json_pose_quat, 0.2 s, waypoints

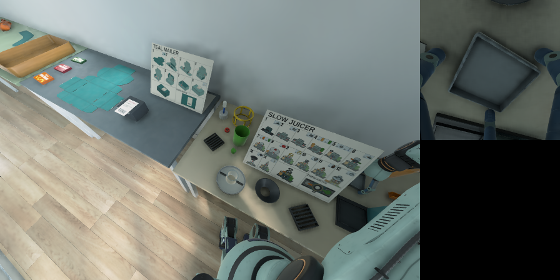R 413 -418 779, 0 0 -100, -36 -93 0, 128, tips 0 -72 147, 62 36 147, -62 36 147. Base. Camera 42 226 1462, 52 12 -85, 23 -97 0
{"arm": {"position": [0.413, -0.418, 0.779], "rotation": [0.000, -0.983, 0.181, 0.002], "gripper": 0.128, "thumb": [0.000, -0.072, 0.147], "index": [0.062, 0.036, 0.147], "middle": [-0.062, 0.036, 0.147]}, "base": [0.000, 0.000, 0.000]}

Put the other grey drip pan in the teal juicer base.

{"arm": {"gripper": 0.105, "thumb": [0.000, -0.059, 0.147], "index": [0.052, 0.030, 0.147], "middle": [-0.052, 0.030, 0.147]}}
